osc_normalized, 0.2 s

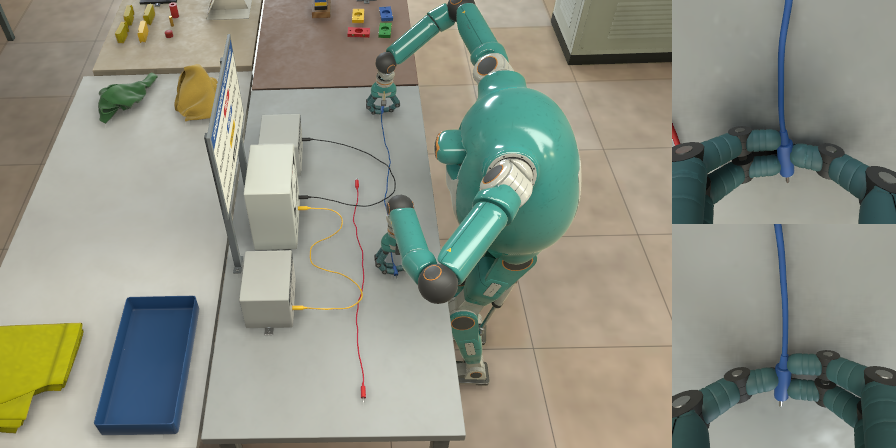R 374 -471 849, 6 -13 -99, 99 11 4, 5, tips 0 -13 128, 12 10 129, -12 9 130. L 296 266 849, 3 15 -99, -99 -11 -5, 5, tips 0 13 128, 12 -10 129, -12 -9 130. Base. Camera 285 1484 2385, 10 -67 -74, -99 -10 -4

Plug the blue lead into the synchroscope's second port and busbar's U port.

[-0.001, 0.001, 0.032, 0.000, 0.000, 0.000, 1.00, 0.000, 0.000, 0.000, 0.000, 0.000, 0.000, 0.000, 0.000, 0.000, 0.004, 0.000, 0.031, 0.000, 0.000, 0.000, 1.00, 0.000, 0.000, 0.000, 0.000, 0.000, 0.000, 0.000, 0.000, 0.000, 0.000, 0.000, 0.000]
